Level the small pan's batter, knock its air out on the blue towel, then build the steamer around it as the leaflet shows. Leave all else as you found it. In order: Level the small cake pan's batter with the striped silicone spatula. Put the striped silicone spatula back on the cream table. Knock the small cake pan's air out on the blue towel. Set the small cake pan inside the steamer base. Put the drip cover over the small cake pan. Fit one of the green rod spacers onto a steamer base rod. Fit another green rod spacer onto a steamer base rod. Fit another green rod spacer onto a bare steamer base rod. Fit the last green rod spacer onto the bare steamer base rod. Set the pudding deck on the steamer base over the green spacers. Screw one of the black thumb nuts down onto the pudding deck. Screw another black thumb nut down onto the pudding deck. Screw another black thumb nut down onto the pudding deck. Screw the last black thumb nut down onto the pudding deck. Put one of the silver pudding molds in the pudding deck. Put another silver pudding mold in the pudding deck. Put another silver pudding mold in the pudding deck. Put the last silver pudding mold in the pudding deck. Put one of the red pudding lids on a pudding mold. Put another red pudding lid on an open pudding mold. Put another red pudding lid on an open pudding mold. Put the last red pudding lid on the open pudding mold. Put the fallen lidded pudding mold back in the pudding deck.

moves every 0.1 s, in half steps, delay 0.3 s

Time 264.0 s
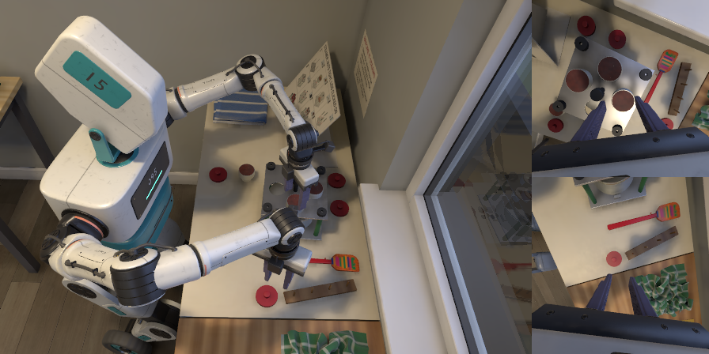C552 R517750358500600500591500458040e450673324 L530752428504600502546500411067e496689495

L430490596500542503500
L431490597502542504500
L431492597502542504500
L431512594500540506500e426538579
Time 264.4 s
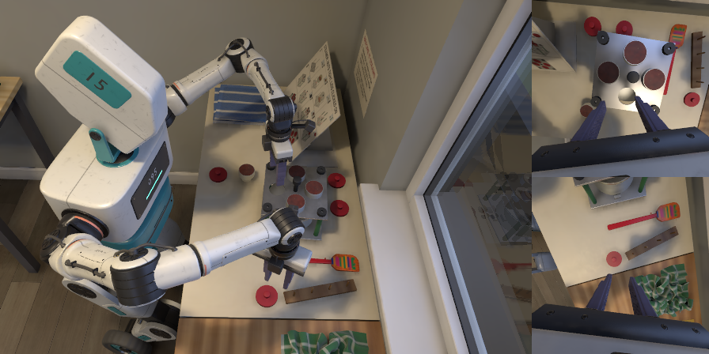C552 R517750358500600500591500458040e450673324 L516748448503600501519500402067e487691517

L437536585502536504500
L455570562502526504500
L475598537502516504500
L488610516
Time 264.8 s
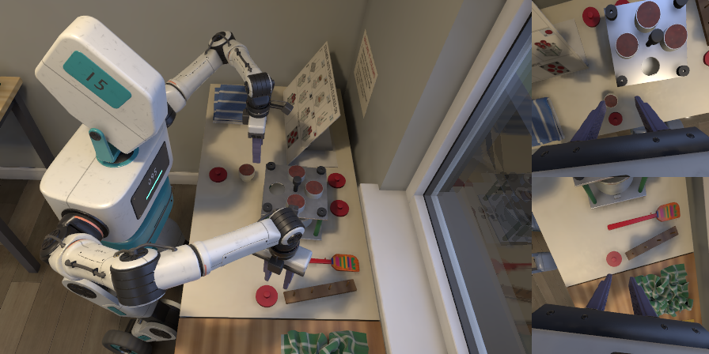C552 R517750358500600500591500458040e450673324 L501748468502600499488500401067e472699536

L495606506
L499584501
L500558500
L501528499
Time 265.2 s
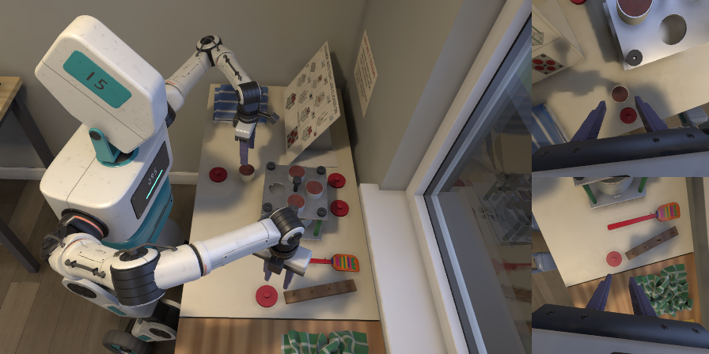C552 R517750358500600500591500458040e450673324 L494767477500600500474500403067e462709544

L500508500
hold
hold
L500516500
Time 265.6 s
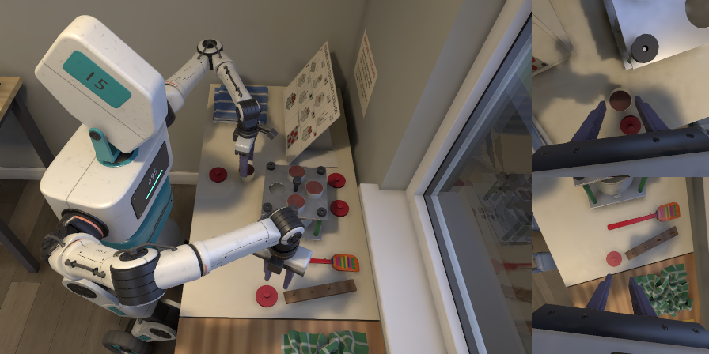C552 R517750358500600500591500458040e450673324 L494780477499600500475500403067e461712545

L500530500
L500536500
L500532500
L499520499
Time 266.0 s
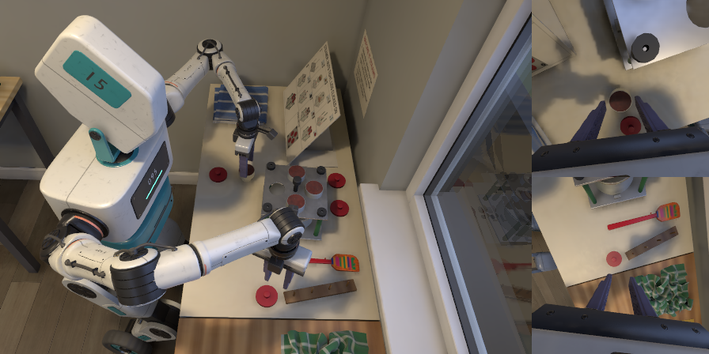C552 R517750358500600500591500458040e450673324 L494782477500600500475500403067e461712545

hold
hold
L500498500500500497460
L501500501499500499460
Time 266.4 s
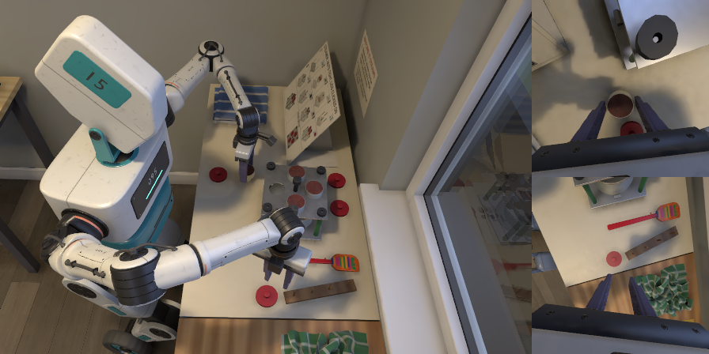C552 R517750358500600500591500458040e450673324 L494788477499600500475500403067e462714545

L501500501500500500460
L500500500
hold
L500500500500500500490
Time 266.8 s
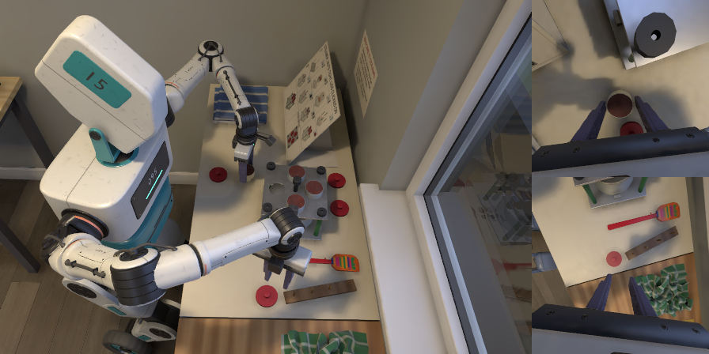C552 R517750358500600500591500458040e450673324 L494788477500600500474500403067e461714545

L500500500500500500490
L500500500500500500490
hold
hold
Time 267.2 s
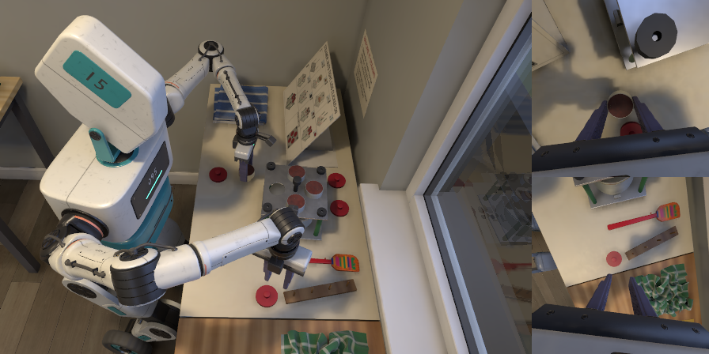C552 R517750358500600500591500458040e450673324 L494788477500600500474500403056e461714545

hold
hold
L500474500
L500444500
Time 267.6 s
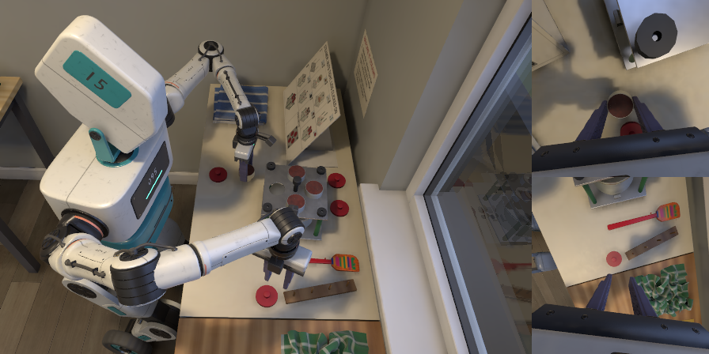C552 R517750358500600500591500458040e450673324 L494788477500600500474500403056e461714545

L500412500
L503392497e505468494
L509386487e523458483
L518390471
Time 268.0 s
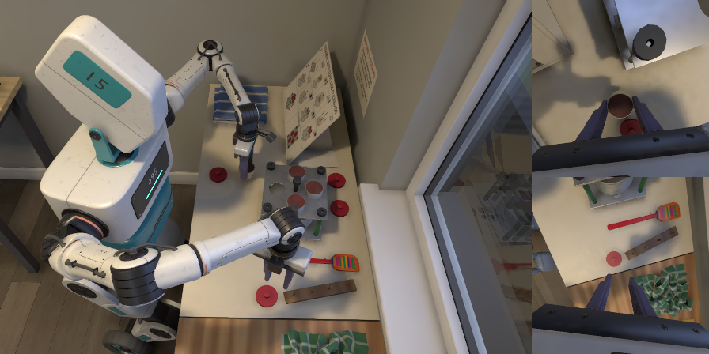C552 R517750358500600500591500458040e450673324 L494782477500600500474500403056e461713545

L533406446
L548426425
L559446410
L563460406
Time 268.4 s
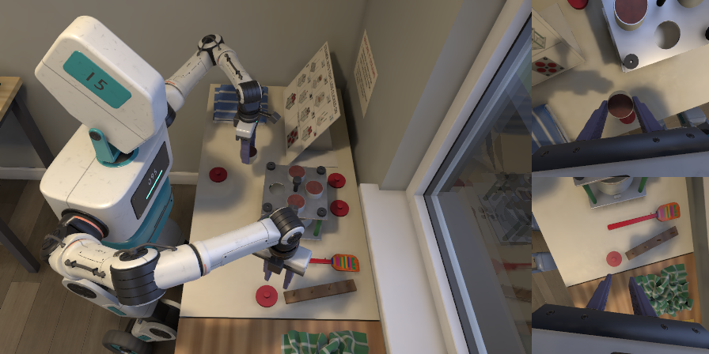C552 R516750358500600500591500458040e450673325 L495761475500600500474500403056e465705542

L560468409
L555478415e545466420
L545504433
L534528453
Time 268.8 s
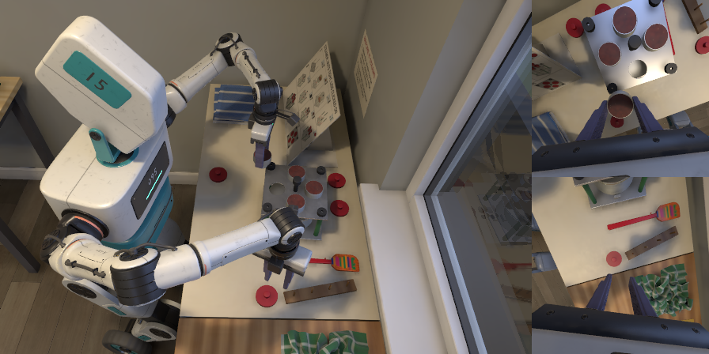C552 R517750358500600500591500458040e450673325 L508745456499600501474501403056e482693525

L520546475
L508548491
L501530499
L499510501
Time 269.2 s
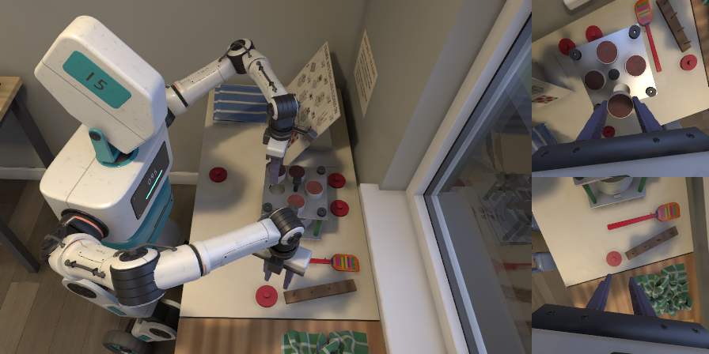C552 R517750358500600500591500458040e450673325 L518745441500600501474500403056e490689510

hold
hold
L501510501498500496500
L501518501497500489500
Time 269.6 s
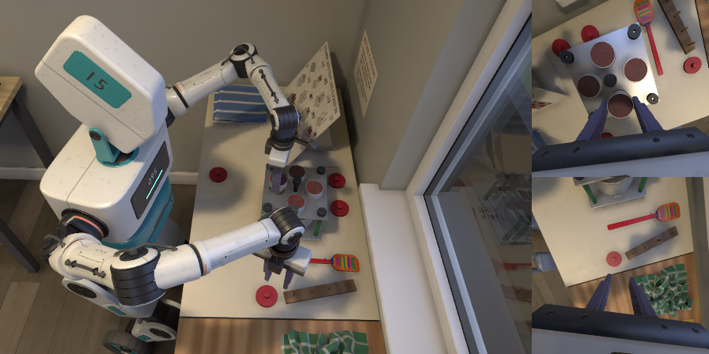C552 R517750358500600500591500458040e450673324 L519752440500600500474500403056e492692510

L500524500498500490500
L500524500498500496500
L500524500499500499500
L499522501499500499511
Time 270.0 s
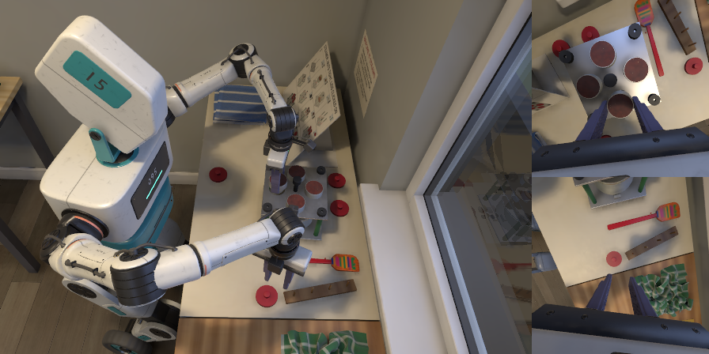C552 R517750358500600500591500458040e450673324 L519754440503600499475500403056e491693512

L500514500
hold
hold
hold
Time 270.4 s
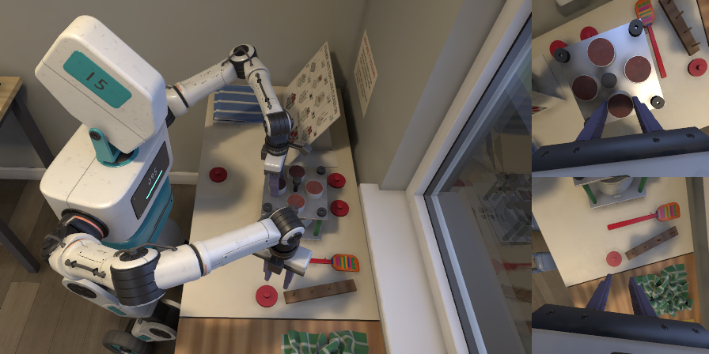C552 R517750358500600500591500458040e450673324 L519759440506600498474500403056e491695513

hold
hold
hold
L500470500
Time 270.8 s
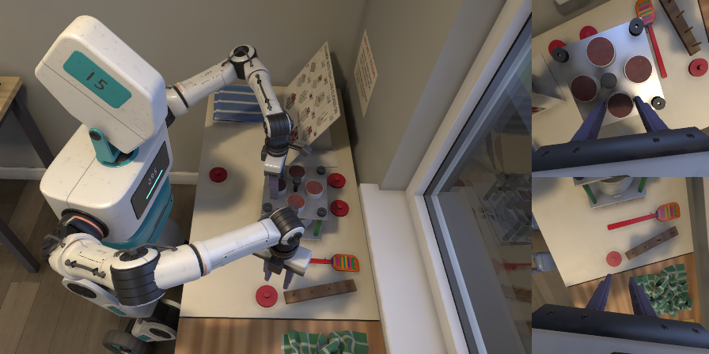C552 R517750358500600500591500458040e450673324 L519760440507600498475500403067e491696513

L501436501e493468493
L512406508501492499500
L526396516501480499471
L550430529503462497500
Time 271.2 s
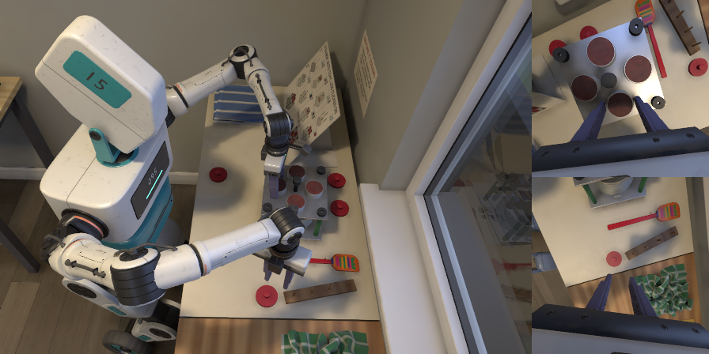C552 R517750358500600500591500458040e450673324 L519760440506600498474500403067e491695513

L570478542504446496500
L581516551504438496500
L583534551503436494500e505504494
L582542549504438493500
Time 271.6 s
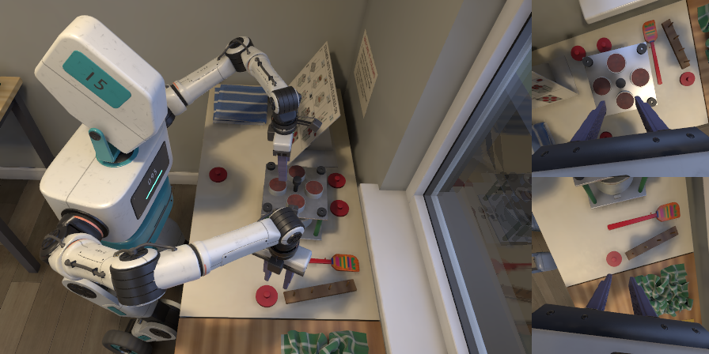C552 R516750358500600500591500458040e450673324 L525739444508600500490501401067e489687511

L580542548504438493500
L581544551504438493500
L581544551504438493500
L580544548504438493500
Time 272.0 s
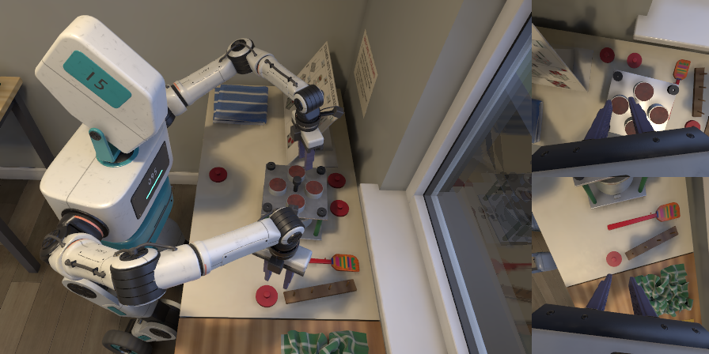C552 R517750358500600500591500458040e450673324 L542744455510599507536503407038e490688509

L580548548504438493500
L578560548504440493500
L572578546504444493500
L556600534504458493500e526550448
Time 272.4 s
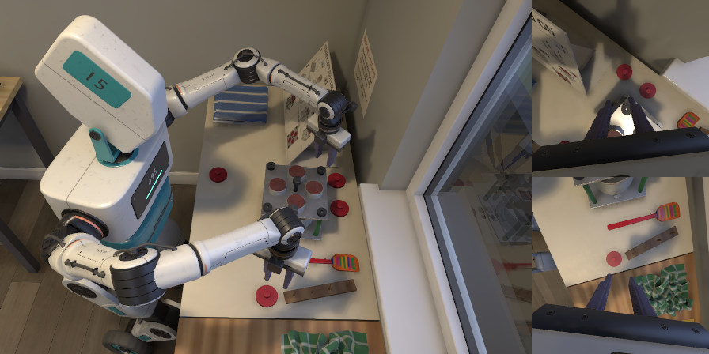C552 R516750358500600500591500458040e450673324 L559754466508599514575503434038e495693503

L538614521504472496500
L519598509501486496500
L507572501
L501536499
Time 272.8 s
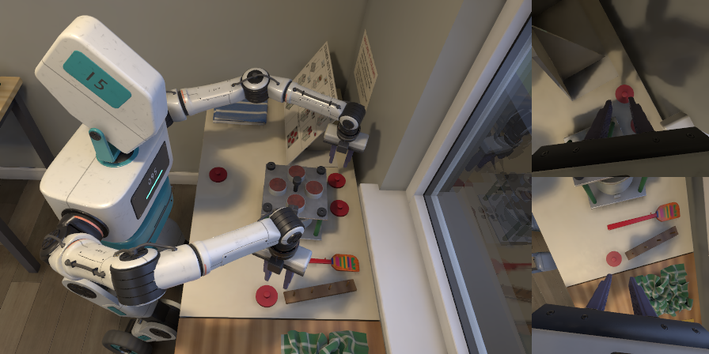C552 R517750358500600500591500458040e450673324 L574770475505598519595501469038e501703491

L500512500
L500502500
hold
L500502500
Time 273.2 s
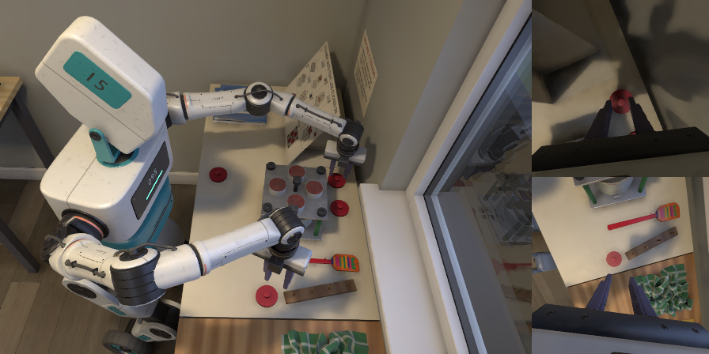C552 R517750358500600500591500458040e450673325 L576785477505598520597500475038e502711489

L500512500
L500524500
L503528500
L503524500
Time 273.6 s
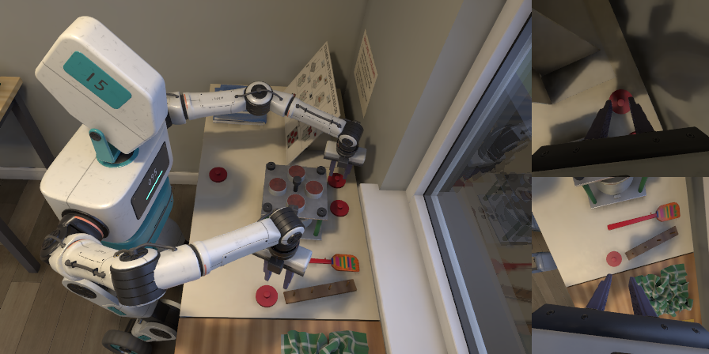C552 R517750358500600500591500458040e450673325 L576786477506598520597500475038e502711489

L500516500
hold
hold
L500500500500500500462
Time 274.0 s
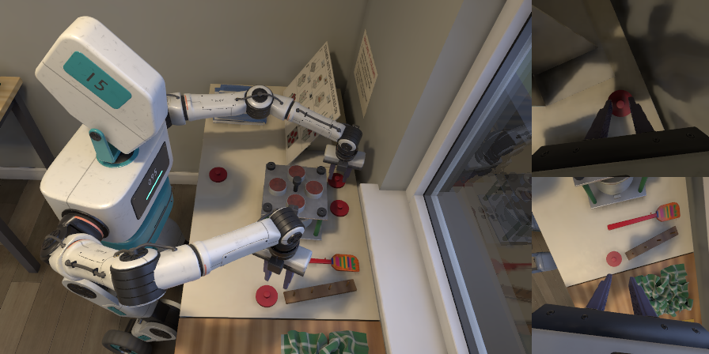C552 R517750358500600500591500458040e450673325 L577791477506598520597500475038e503714488

hold
hold
hold
hold
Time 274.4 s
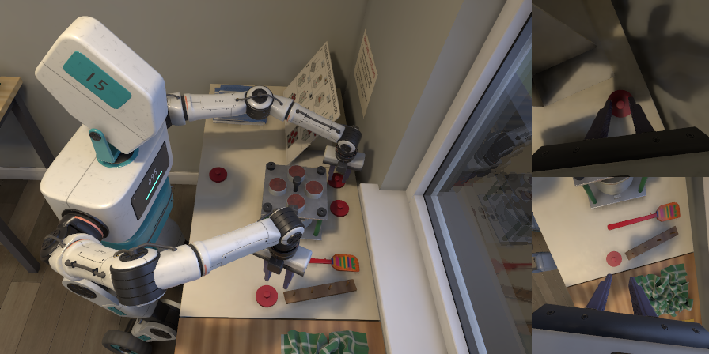C552 R517750358500600500591500458040e450673325 L576792477506598520597500475038e503714488

hold
hold
hold
L500476500
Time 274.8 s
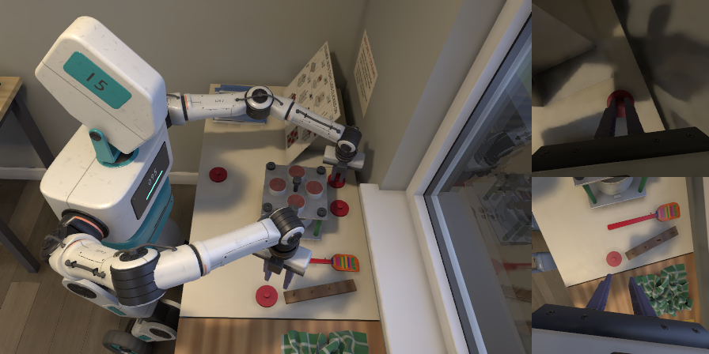C552 R517750358500600500591500458040e450673325 L576792477506598520597500475018e503714488

L500448500
L500416500
L499398499e497446495
L494388497501502501500
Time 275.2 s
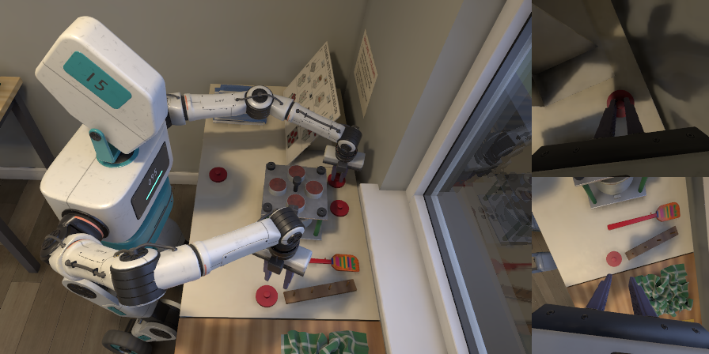C552 R517750358500600500591500458040e450673325 L576790477506598520597500475018e503714489

L487388494501506501500
L465398482499516501500
L442414469499526501500
L421438459500534500500
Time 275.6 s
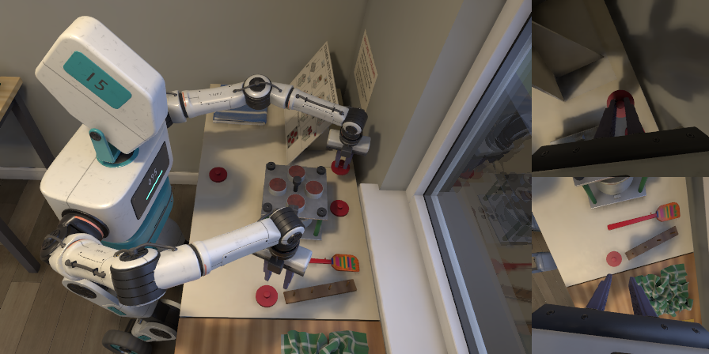C552 R517750358500600500591500458040e450673325 L576769476506598520597499474018e501703489

L410460451501540501500e468464563
L404476448500542503500e470470551
L407482451500540503500
L427488461500532503500
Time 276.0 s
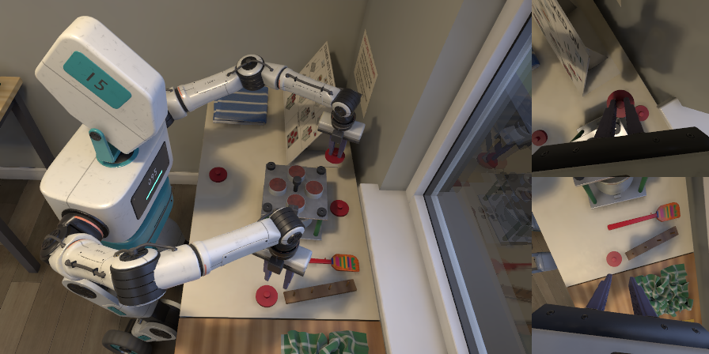C552 R516750358500600500591500458040e450673325 L565751470510598519590499457018e496692499

L450492471499522504500
L474498484499512504500
L491502495499504501500
hold
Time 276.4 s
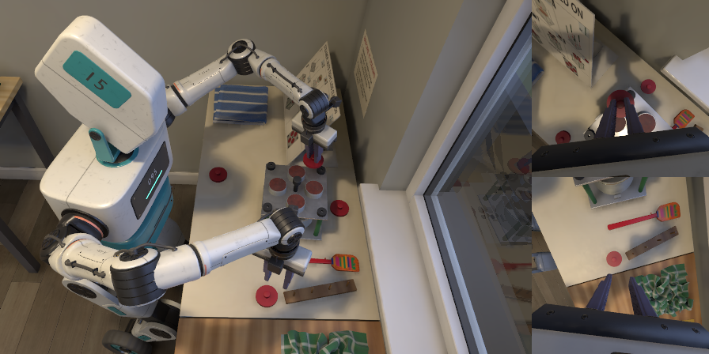C552 R516750358500600500591500458040e450673324 L546746460515598516574499433018e490687509

hold
hold
L500500500
L490502493
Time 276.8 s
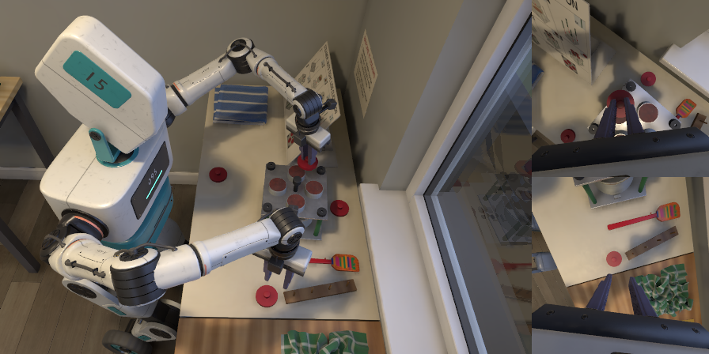C552 R517750358500600500591500458040e450673324 L543746458514598515571500429018e490687509

L472506486
L464514481
L464522481
L474524487
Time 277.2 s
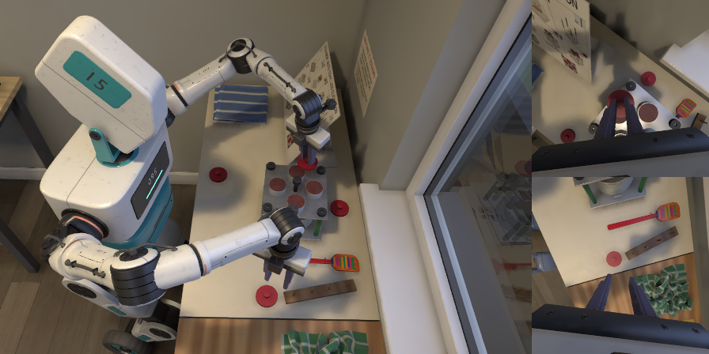C552 R517750358500600500591500458040e450673324 L543746458514598515571500429018e490687509

L488520495
L499518499
L500514500
L500510500
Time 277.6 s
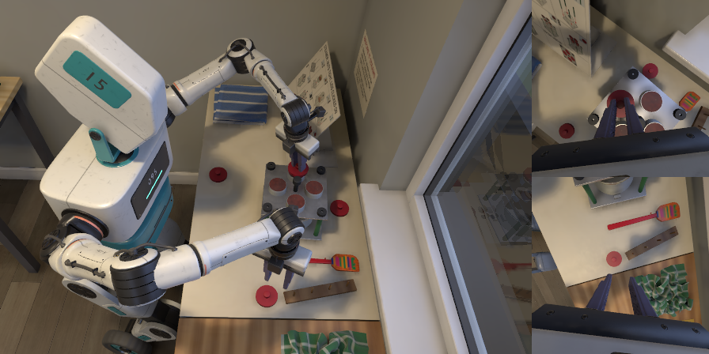C552 R517750358500600500591500458040e450673324 L536749454515598515571500429018e490688510

hold
hold
hold
L500506500
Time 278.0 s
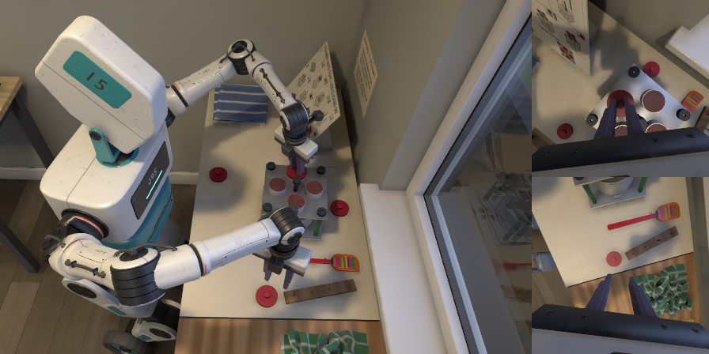C552 R517750358500600500591500458040e450673324 L535753454514598515571500429018e490690511

L500514500
L500516500
L500522500
L500524500
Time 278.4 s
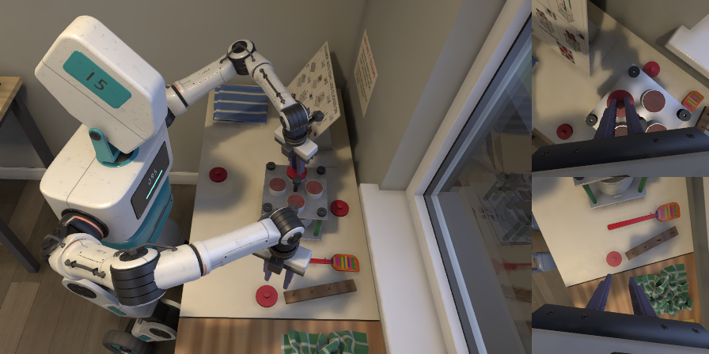C552 R517750358500600500591500458040e450673324 L535753454515598515571500429018e490690511

hold
hold
L501510501
L500502500500500503512
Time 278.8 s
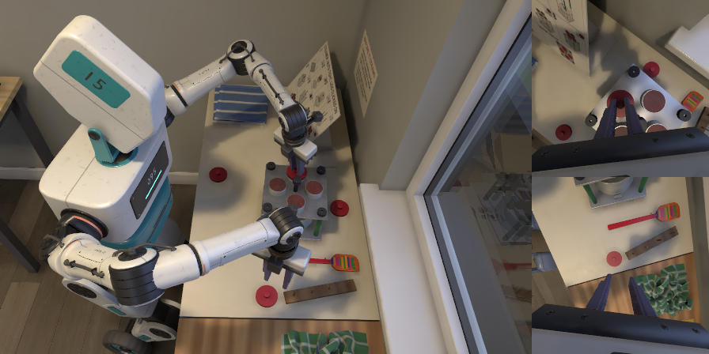C552 R516750358500600500591500458040e450673324 L535753454516598515571499430018e490690511

L500498500
hold
hold
hold
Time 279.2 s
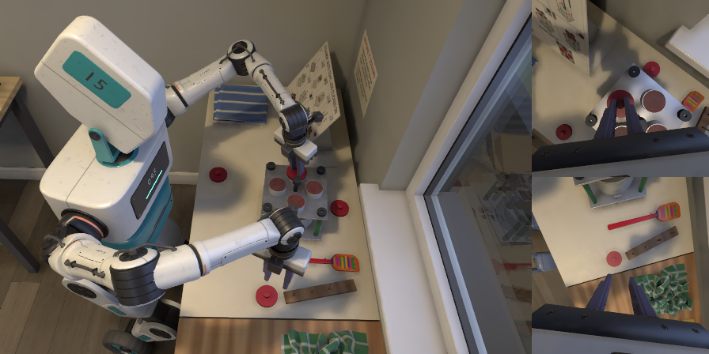C552 R516750358500600500591500458040e450673324 L535754454515598515571500430018e490690511

hold
L501496501
L503474500500502500500e494484497
L510452498500506500508e494478495
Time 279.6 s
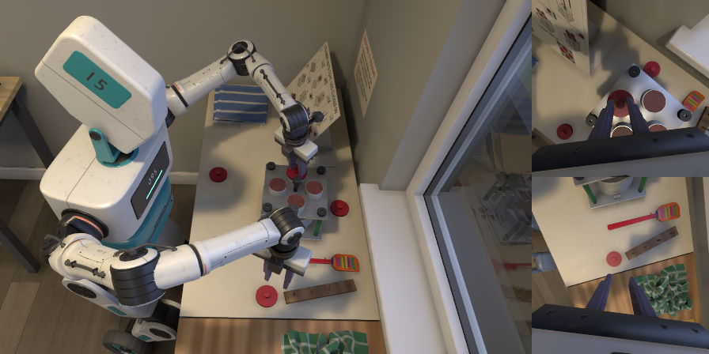C552 R517750358500600500591500458040e450673324 L535753454514598515571500430030e491690510

L534460493499524501500e502488486
L560484487499544504500e513502477
L576508485499554507500e520512469
L580520483499558504500
